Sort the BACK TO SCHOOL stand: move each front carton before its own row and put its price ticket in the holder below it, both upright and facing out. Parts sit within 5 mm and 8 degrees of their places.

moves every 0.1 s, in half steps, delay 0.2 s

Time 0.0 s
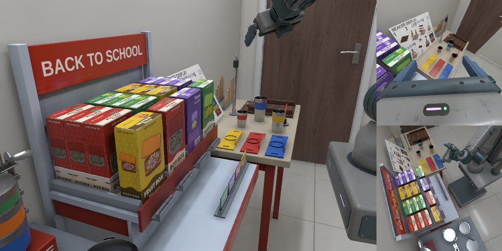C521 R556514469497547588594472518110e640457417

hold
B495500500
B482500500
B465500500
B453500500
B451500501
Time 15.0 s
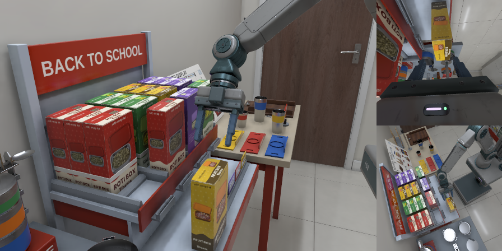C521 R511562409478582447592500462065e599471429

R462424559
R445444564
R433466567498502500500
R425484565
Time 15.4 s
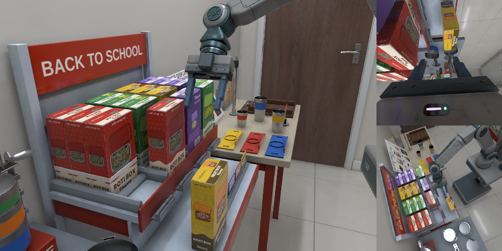C521 R504548420478582448592500462065e598473432

R428496559
R440502548500500500500
R457502534
R477500517
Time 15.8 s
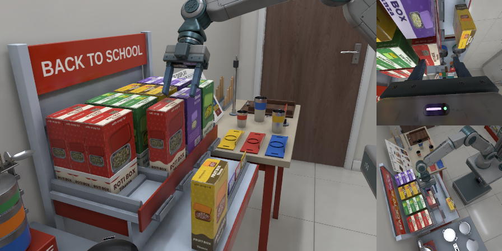C521 R489546433479582447592499461065e585485438

R492500506
hold
hold
R496516488
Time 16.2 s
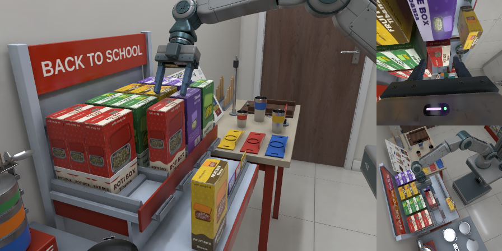C521 R487546435478582447592500461065e583488440

R495534476
R491544470502500500500
R491542474e491504484
R491536476
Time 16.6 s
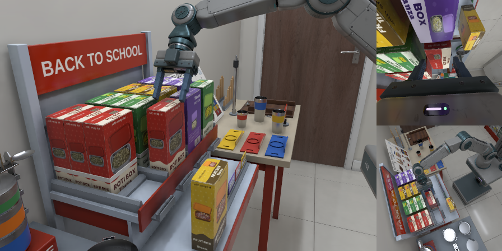C521 R485553430478582448592500461065e582489438

R491532480
R494520488
hold
hold
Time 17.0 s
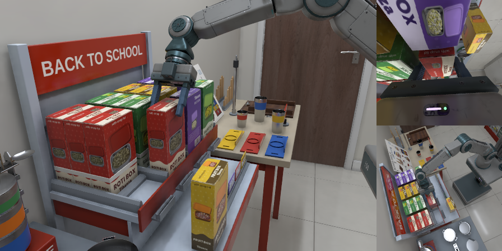C521 R484559427478582448592500461065e579490436

R502498500500500500487
hold
hold
R500500500500500500496
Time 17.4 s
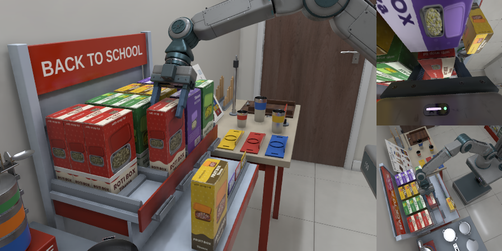C521 R484559427478582448592500461053e580490436

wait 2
R500470500
R500444500
R506432498
R518444495498502500500
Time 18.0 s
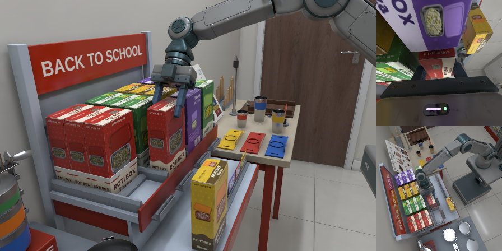C521 R484555427478582448592500461054e580489436

R543466484
R565486473500500500500
R568498455
R552502444
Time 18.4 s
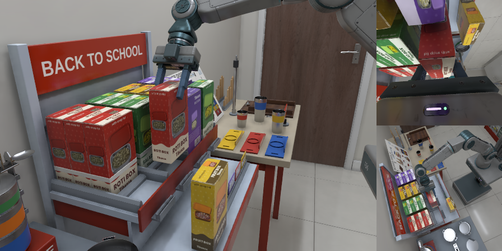C521 R492546423477582448592500460054e589480434

R519506427
R487504413
R466504403
R458504404
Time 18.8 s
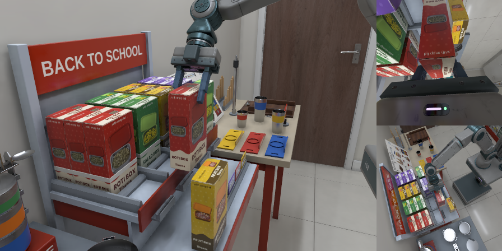C521 R497546409478582448592500461054e593475428

R451502426
R442502454
R426502491
R419502515
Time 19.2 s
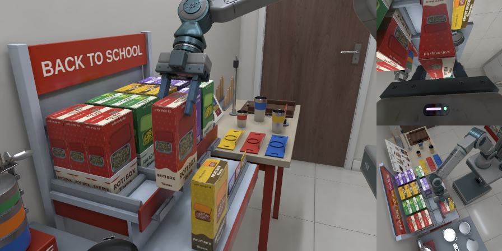C521 R488547394478583448592500461054e585481422

R431504525
R449502520
R474498511
hold
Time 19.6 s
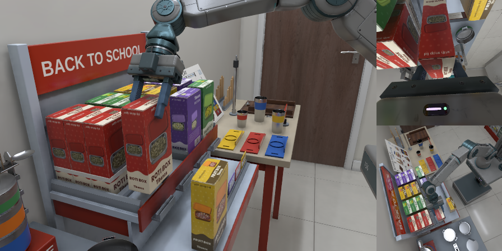C521 R473548396478583448592499461054e572494423

hold
hold
R500518500
R500534500500498500500
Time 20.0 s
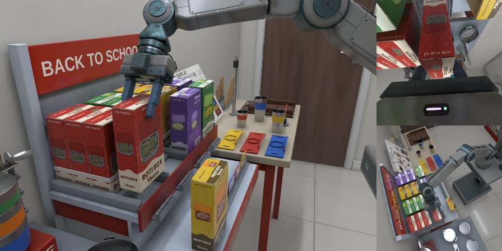C521 R471548397478582448592500461054e571496423

R502540500
R502536500e496504496
R502530500
R500524500
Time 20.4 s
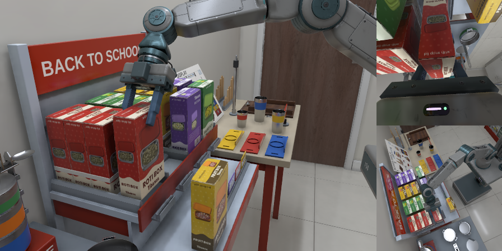C521 R471556397478582448592500462054e571497423

R500514502
hold
hold
R500502500500500500511
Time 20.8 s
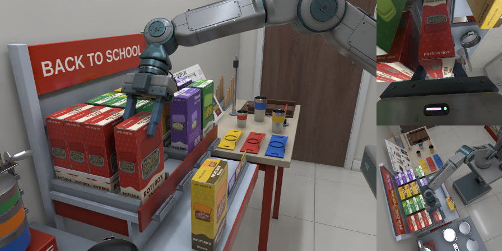C521 R471559397478582448592500462054e570497423

hold
hold
hold
R502496502
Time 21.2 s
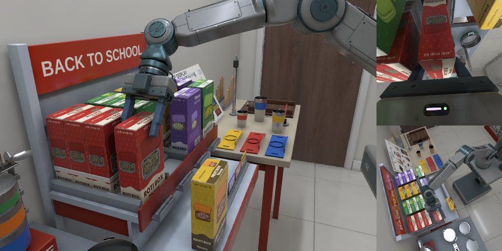C521 R471559397478582448592500462065e570497423

R507476514
R513454531
R518440545
R522440553
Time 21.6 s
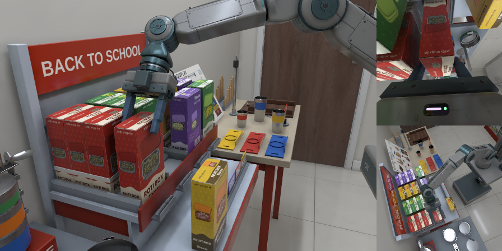C521 R472554400478582448592500461065e572495424

R527458569
R533480583
R538496596
R542500602
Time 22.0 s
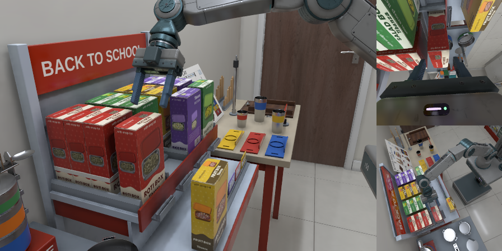C521 R478545414478582448592500461065e577491430

R544500604
R544502604
R542502604
R542500604
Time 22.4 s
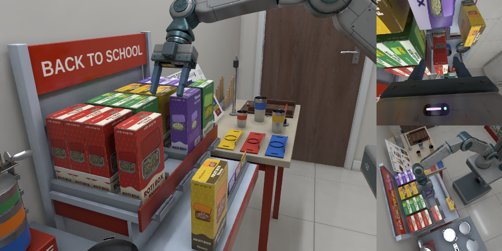C521 R487546435478582448592500461065e583488440

R542500604
R542502604e513508537
R542502604e510512538
R542500602
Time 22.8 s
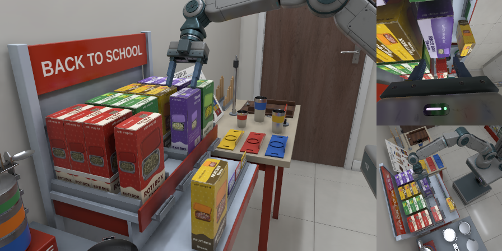C521 R496546457478582448592500461065e587489449

R544502604
R542502604500500500503
R540502600
R538502594
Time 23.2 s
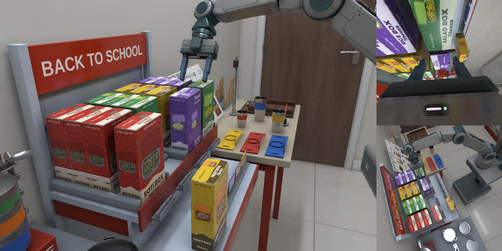C521 R505546478478582447592500461068e589493459

R531500573
R522500551
R511500524
hold
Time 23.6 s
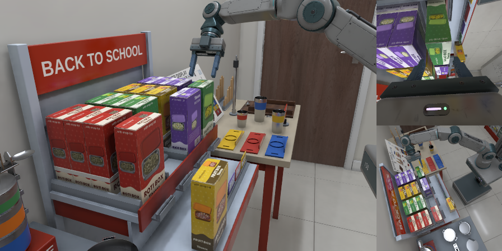C521 R512546495478582447592500461068e590500467

hold
hold
hold
R495518486502500498500
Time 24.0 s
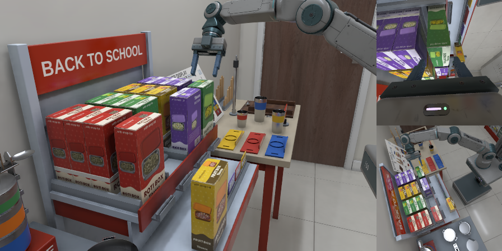C521 R512546495478582447592500461068e591501467

R493534472502502498500
R489542466
R491540472
R491540478
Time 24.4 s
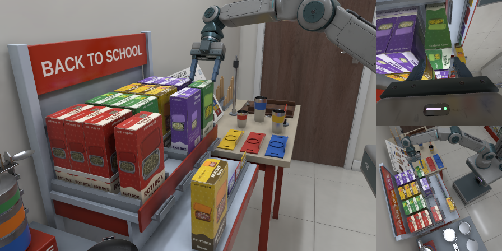C521 R511553490478583448592499461068e591498465

R491532480
R495518486
hold
hold
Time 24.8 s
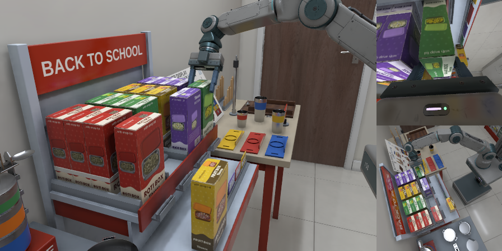C521 R509559486478583448592499461068e590497463

R500500500502500500484
R500500500
R500500500500500500500
hold
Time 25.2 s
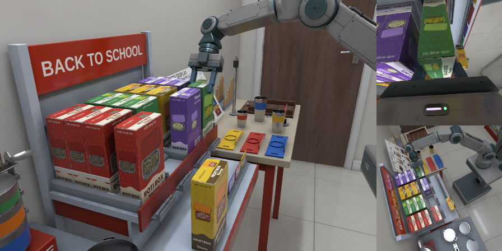C521 R509558486478583449592500461054e590496463

R500500500500500500496
hold
hold
R502472500
R502446500
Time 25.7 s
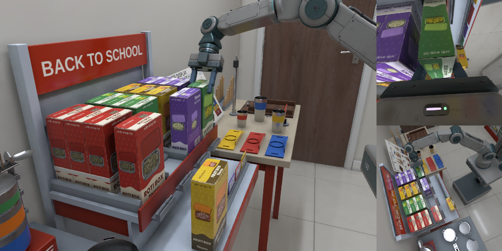C521 R509559486478583449592500461054e590497463

R508434498
R516444493498500502500
R539464486
R559484474
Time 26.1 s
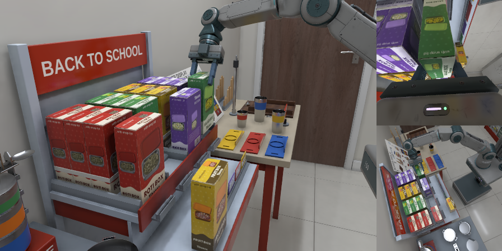C521 R511547486478583449592500461054e592493462

R566496461
R556500448
R527502429e526454451
R497502416
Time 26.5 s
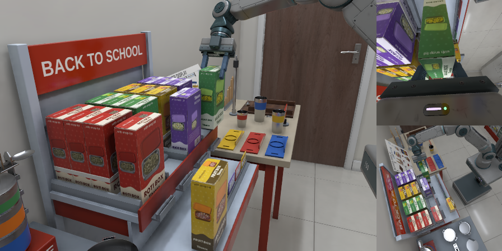C521 R521546479477582448592500460054e603480455

R474502405500498498500
R462500400
R458500398
R458500398
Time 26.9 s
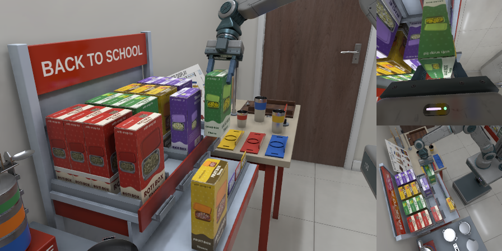C521 R519546459478583448592500461054e604474446

R460500398
R460500400
R458502400
R456500406
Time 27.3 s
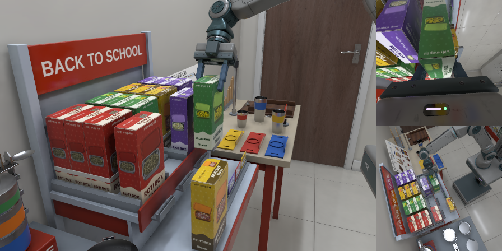C521 R510547438478583448592500461054e601473438

R449500430
R438500457
R426502491
R423504513
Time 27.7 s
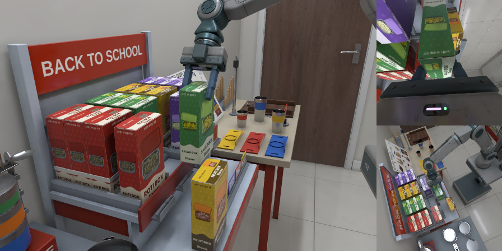C521 R501547423479583448592500461054e594476434

R435502523
R453502520
R476500511
hold
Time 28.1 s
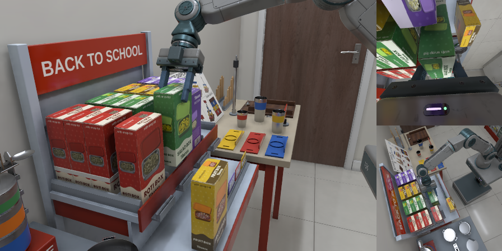C521 R486548426479583448592499461054e582487436

hold
hold
R498516500
R496534500
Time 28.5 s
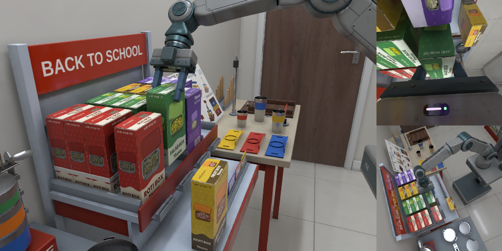C521 R484548426478583448592500461054e582488437

R498540500
R500536502
R502530502
R500524500
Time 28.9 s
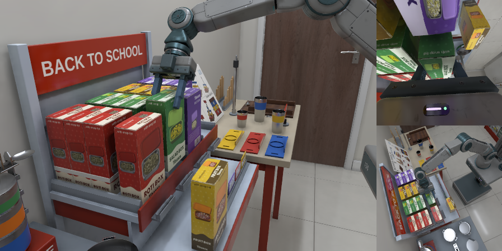C521 R484554426478583448592500461054e580490437

R500512500
hold
hold
hold
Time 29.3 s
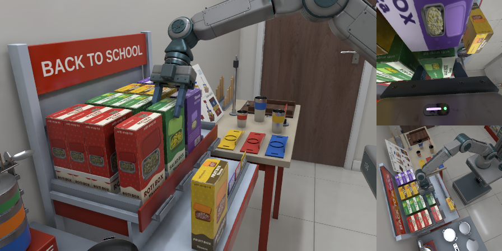C521 R484559427478583448592500461054e580491438

R500502500500500498511
hold
hold
hold
R502496502
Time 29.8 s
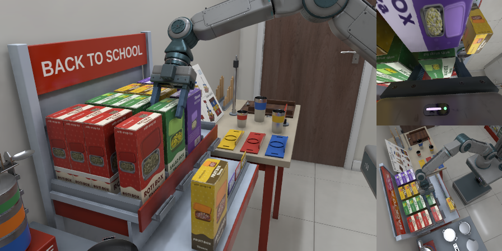C521 R484559427479583448592499461065e580491438

R506478512
R511458526
R514442539
R518442545
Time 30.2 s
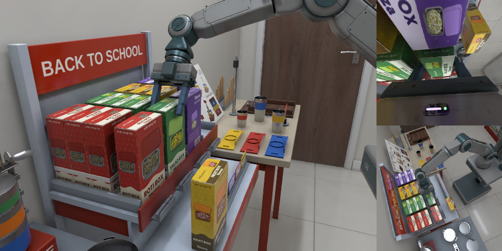C521 R485555429479583448592499461065e581490439

R524458557
R529478569e517492521
R535492583498500502500e517498529
R536498590498500502503e519502537
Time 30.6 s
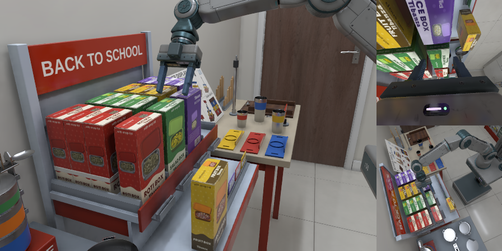C521 R491545443479583448592499461065e585488442

R538504592
R535504583
R527504563
R518502545
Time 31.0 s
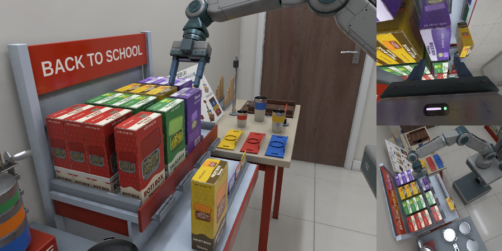C521 R498546459478582448592500461068e588488450

R509500522
hold
hold
hold
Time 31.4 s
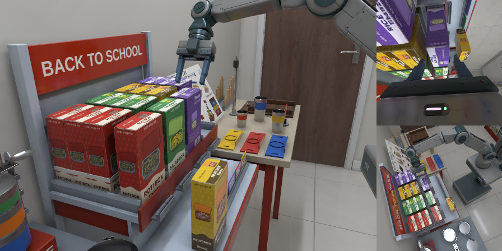C521 R500546465478582447592500461068e589490453

hold
R494518488
R491536474
R489544468
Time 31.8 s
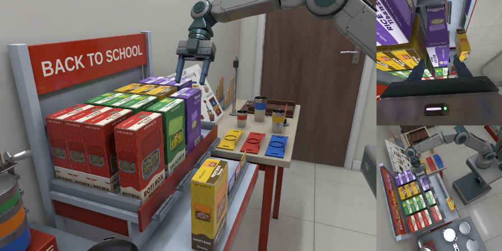C521 R499548463478582448592500461068e589490452

R489542472
R491538476
R491534480
R495520486
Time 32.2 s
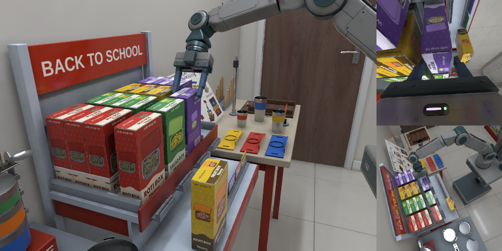C521 R497557457478582447592499461068e587490451

hold
hold
R500498500500500502484
hold
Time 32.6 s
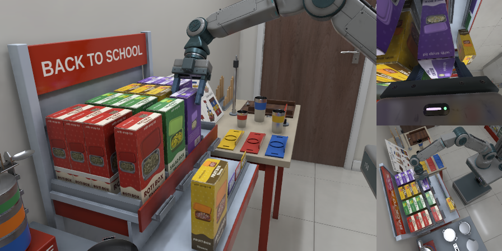C521 R497559456478582448592500461068e587490451

hold
hold
R500500500500500500496
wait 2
R500472502
R502444500
R508432498
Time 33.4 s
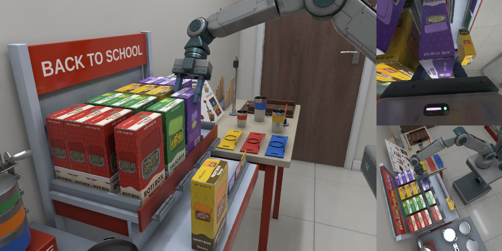C521 R497558456478582447592500461054e587490450

R518442493498500500500
R539466486
R563486475
R579496469500504500500
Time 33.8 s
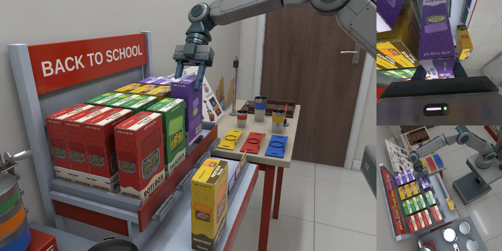C521 R499546455478582447592500461054e592484448

R581498471500510498500
R567502483500522498500
R546502496500536500500
R532500507500550500500
